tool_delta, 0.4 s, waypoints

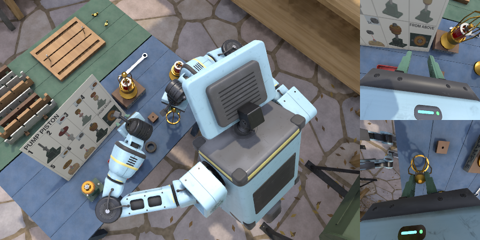R 54 1256 477, 0 100 0, -92 0 40, 25. L -173 1221 404, -45 79 43, 68 -1 73, 42. Base. Camera 1407, 6 95 32, 100 -7 0

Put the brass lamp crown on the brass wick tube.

R458513404500500448491 L500500500 B500500500
